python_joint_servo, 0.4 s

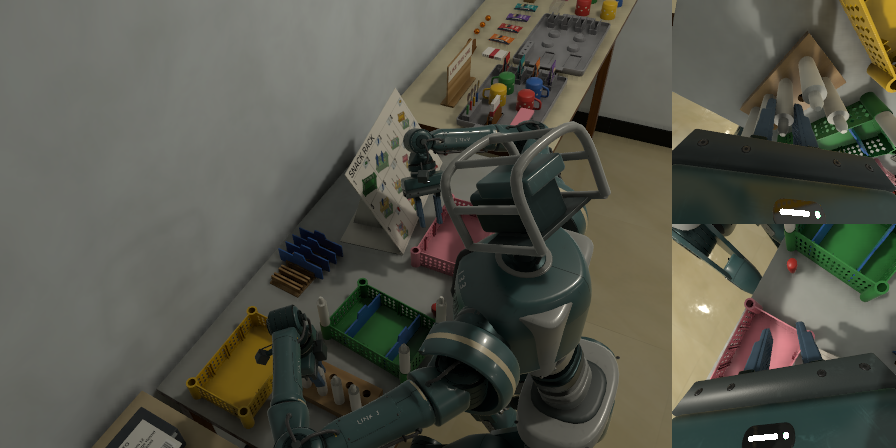R joints 70 69 -62 114 -61 99 -83, 331 -245 166, -35 38 -85, 74 67 -1, 34. L joints 90 61 -94 115 -80 87 -97, 374 241 95, -18 -11 -98, 50 -87 0, 23. Torso joints 266. Base. Camera -150 789 1291, 43 -57 -70, -85 -52 -10
right.servo_j([1.222, 1.197, -1.084, 1.983, -1.064, 1.735, -1.450])
right.gripper.move(0.034)
left.servo_j([1.564, 1.070, -1.639, 1.999, -1.393, 1.527, -1.699])
left.gripper.move(0.023)
torso.move(0.266)
base.move(0.000, 0.000, 0.000)

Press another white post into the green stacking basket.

right.servo_j([1.231, 1.196, -1.080, 1.981, -1.056, 1.744, -1.443])
left.servo_j([1.689, 0.951, -1.612, 2.013, -1.268, 1.582, -1.528])
left.gripper.move(0.000)
torso.move(0.262)
